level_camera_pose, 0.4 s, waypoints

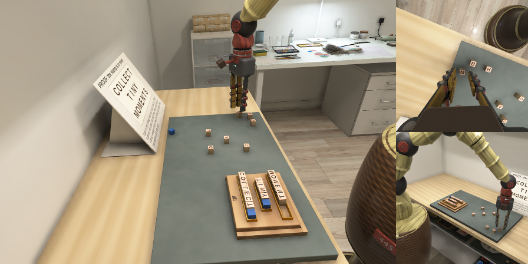R 137 398 831, -1 100 0, 43 0 -90, 32. Camera 472, -2 53 85, 100 5 0
R534599458499600500543500410032

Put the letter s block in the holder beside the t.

R534606458
